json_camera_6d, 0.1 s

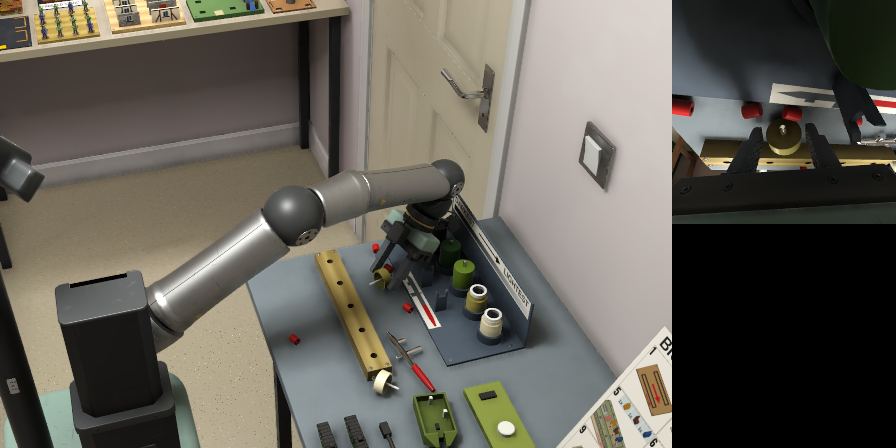R 97 101 1795, -48 83 28, 55 53 -64, 49. Base. Camera 1241, 1 -77 -63
{"arm": {"position": [0.097, 0.101, 1.795], "rotation": [0.680, 0.160, 0.715, 0.550, 0.534, -0.642], "gripper": 0.049}, "base": [0.000, 0.000, 0.000]}

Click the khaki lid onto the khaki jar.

{"arm": {"position": [0.097, 0.101, 1.795], "rotation": [0.681, 0.159, 0.715, 0.550, 0.534, -0.642], "gripper": 0.032}, "base": [0.000, 0.000, 0.000]}
